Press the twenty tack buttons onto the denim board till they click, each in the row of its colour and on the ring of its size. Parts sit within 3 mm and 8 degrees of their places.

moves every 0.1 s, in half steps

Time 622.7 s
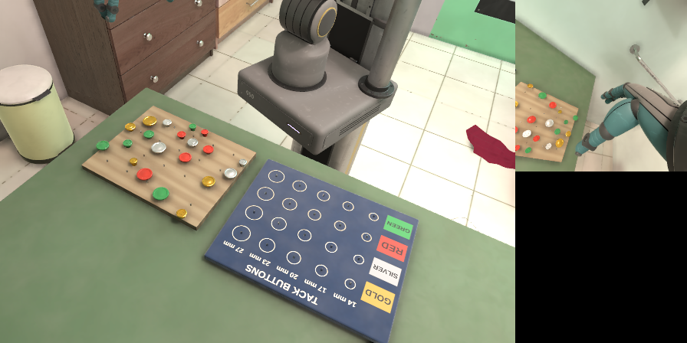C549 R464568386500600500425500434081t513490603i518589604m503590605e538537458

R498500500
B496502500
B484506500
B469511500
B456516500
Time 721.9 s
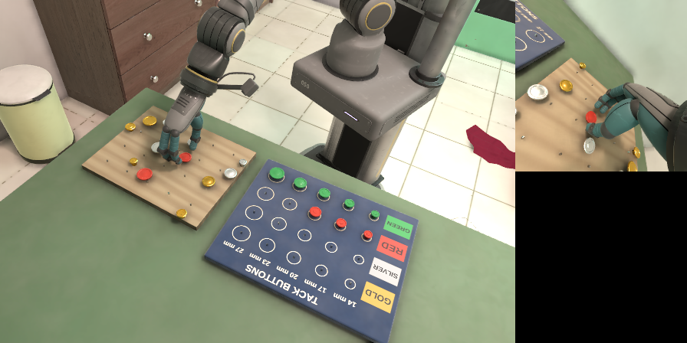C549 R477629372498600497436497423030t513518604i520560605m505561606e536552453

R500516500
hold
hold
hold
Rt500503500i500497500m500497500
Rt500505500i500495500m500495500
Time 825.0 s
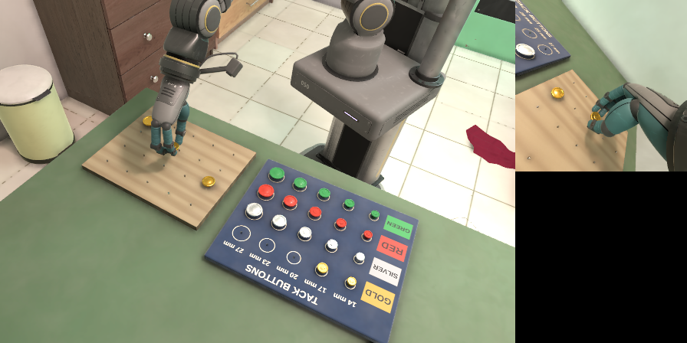C549 R476621366498600497457496410014t513524604i520550606m505552605e526559458

R597498413500496500500
R595498413
R595498413500496500500
R595500415500496500500e528500444
R595500415e528506444
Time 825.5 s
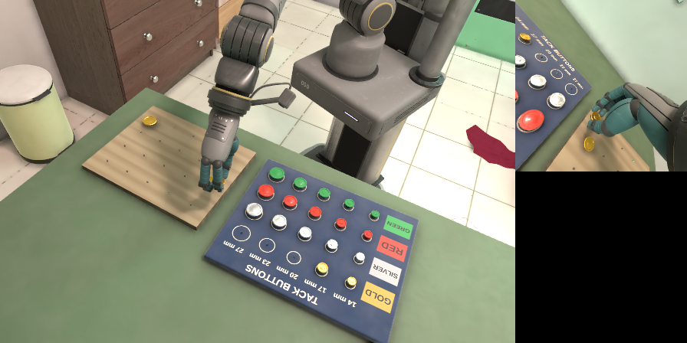C549 R496621347498600497459497409014t514524604i520550606m505552605e533557446

R595500415498496500500
R595500413
R593500415498496500500
R588504420500496500500
R579508430
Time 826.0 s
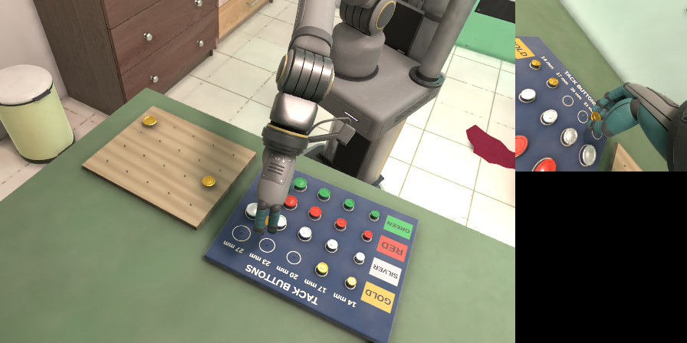C549 R517622329499600497462497408014t514524604i520550606m505552605e540560433

R564516444500498500500
R549524457500498500500
R529528475
R513524487
R504514496
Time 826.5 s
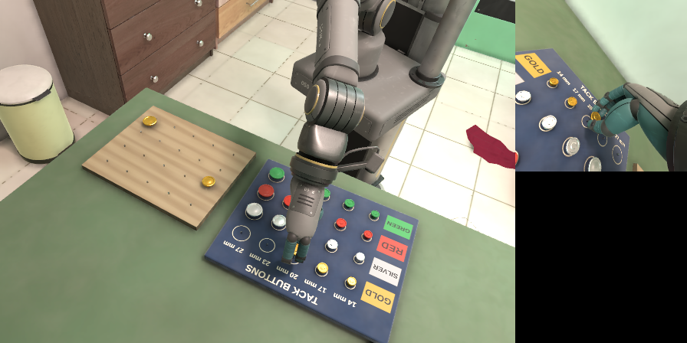C549 R525627322499600497463497407014t514524604i520550606m505552605e544565425

R500506500
hold
hold
Rt500504499m500500501
hold
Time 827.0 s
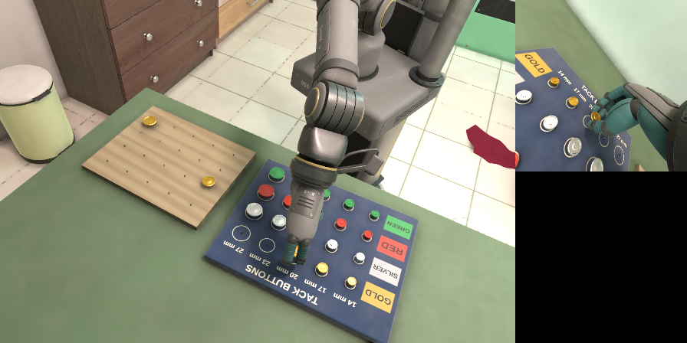C549 R525627322499600497463497407015t513524604i520550606m505552605e544565424

hold
hold
R498498504
hold
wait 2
R500504502
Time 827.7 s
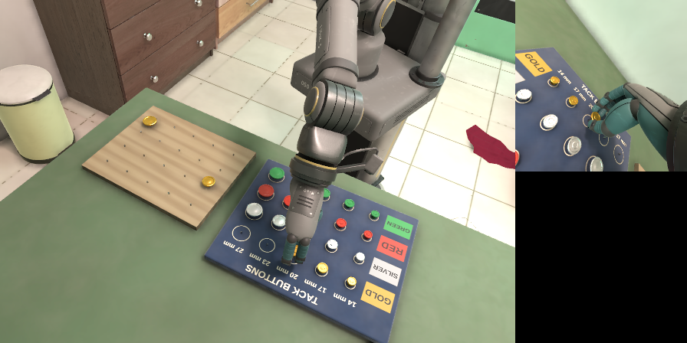C549 R525627322499600497463497407015t513524604i520550606m505552606e544565425

R500508502
R500512502
R498514502
R498512500
R498508500
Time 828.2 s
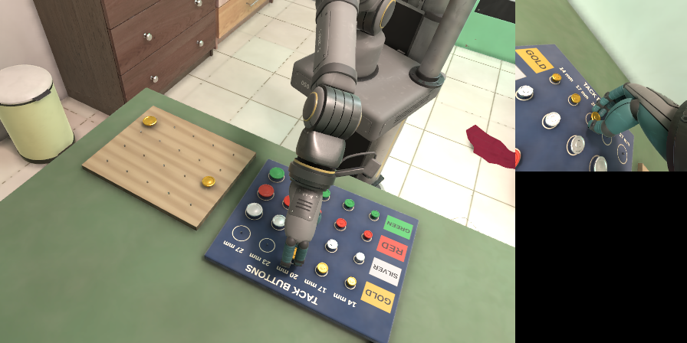C549 R525630322499600497462497407015t513524604i520550606m505552606e544565424

hold
hold
hold
Rt500502500i500498500
R500496502t500499500i500499500
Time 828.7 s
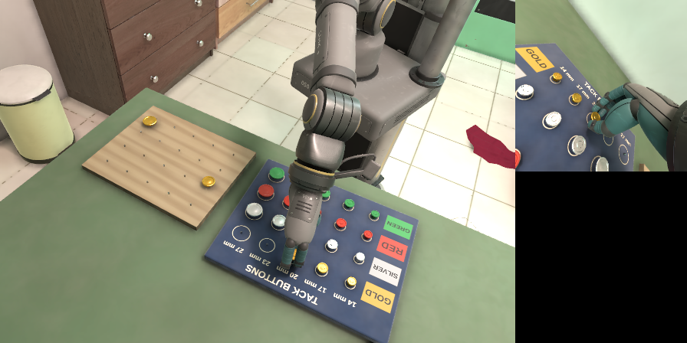C549 R525630322499600497463497407015t513524604i520550606m505552606e544566424

R500492502i500501500m500501500
R500488502t500499500i500502500m500502500
R498484500t500498500i500503500m500503500
R496480498t500497500i500503500m500504500
R491482489t500495500i500508500m500506500
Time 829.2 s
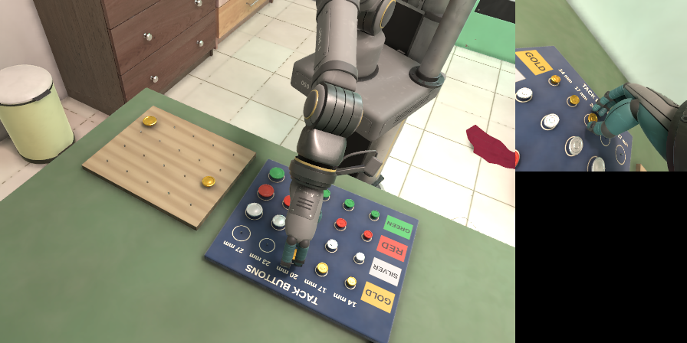C549 R525628322499600497463497407020t513521604i521553606m505555606e544565424

R486488482t500498500
R484496478
R484502478m500501499
R489510487
R494516495i499500499
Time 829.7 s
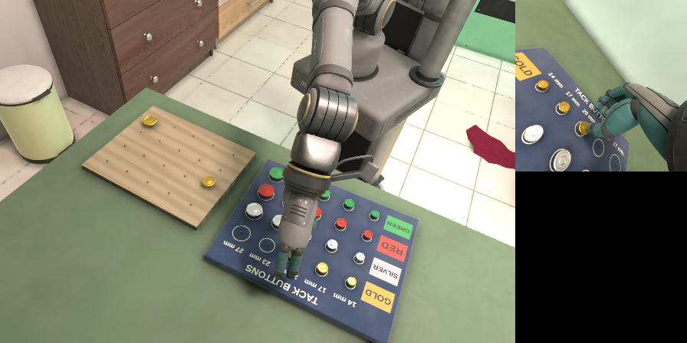C549 R522627318499600497463497407028t513519604i521560606m505560605e544570421

R498524500
R500528502
R500536502
R498542502
R498542500
